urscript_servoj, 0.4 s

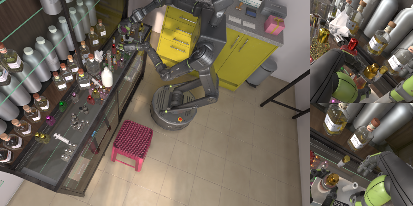R joints 85 23 -96 81 49 -73 82, 616 -105 110, 1 0 -100, 96 -27 1, 48, tips 15 15 124, 24 78 125, 7 78 125, -10 40 66, -21 39 60. L joints 30 -1 -50 76 -38 -54 141, 618 -53 47, 70 -58 -42, -64 -77 1, 27, tips 15 -25 124, 23 -66 126, 6 -69 125, -10 -43 56, -22 -42 50. Torso joints 437. Base. Camera 314 1059 1142, -5 -50 -86, -97 -18 16
servoj([1.4891, 0.4095, -1.6731, 1.4200, 0.8617, -1.2819, 1.4360]) # right
rq_move(127) # right
set_thumb([0.015, 0.015, 0.124]) # right
set_index([0.024, 0.078, 0.125]) # right
set_middle([0.007, 0.078, 0.125]) # right
set_ring([-0.010, 0.040, 0.066]) # right
set_little([-0.021, 0.039, 0.060]) # right
servoj([0.5193, -0.0138, -0.8714, 1.3180, -0.6698, -0.9427, 2.4685]) # left
rq_move(182) # left
set_thumb([0.015, -0.025, 0.124]) # left
set_index([0.023, -0.066, 0.126]) # left
set_middle([0.006, -0.069, 0.125]) # left
set_ring([-0.010, -0.043, 0.056]) # left
set_little([-0.022, -0.042, 0.050]) # left
set_torso([0.437])
set_base([0.000, 0.000, 0.0000])

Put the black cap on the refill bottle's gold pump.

servoj([1.4845, 0.5598, -1.6896, 1.4818, 0.9272, -1.0397, 1.1161]) # right
set_thumb([0.015, 0.014, 0.124]) # right
set_index([0.024, 0.079, 0.125]) # right
set_little([-0.021, 0.039, 0.059]) # right
servoj([0.5192, -0.0153, -0.8719, 1.3121, -0.6728, -0.9399, 2.4723]) # left
rq_move(221) # left
set_thumb([0.017, -0.054, 0.114]) # left
set_index([0.021, -0.051, 0.121]) # left
set_middle([0.005, -0.053, 0.119]) # left
set_ring([-0.010, -0.042, 0.056]) # left
set_torso([0.438])
set_base([0.000, 0.000, -0.0001])
